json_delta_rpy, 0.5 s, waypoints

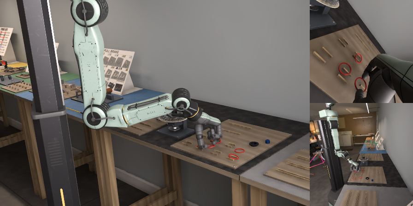R 493 -99 20, 9 -23 -97, 89 46 -2, 19, tips 22 29 129, 23 82 130, 8 53 78, -13 50 69. Base. Camera -66 -1510 691, 22 93 -29, 96 -26 -8

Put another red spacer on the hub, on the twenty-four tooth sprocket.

{"arm": {"position": {"x": -35.8, "y": 164.5, "z": 93.2}, "rotation": {"roll": 6.3, "pitch": 1.3, "yaw": 0.5}, "grip": 0.04, "thumb": {"thumb_x": 0.7, "thumb_y": 3.1, "thumb_z": -1.1}, "index": {"index_x": 1.0, "index_y": -3.7, "index_z": -1.1}, "middle": {"middle_x": 0.0, "middle_y": -0.5, "middle_z": 0.2}, "ring": {"ring_x": 0.0, "ring_y": 0.0, "ring_z": -0.1}}}
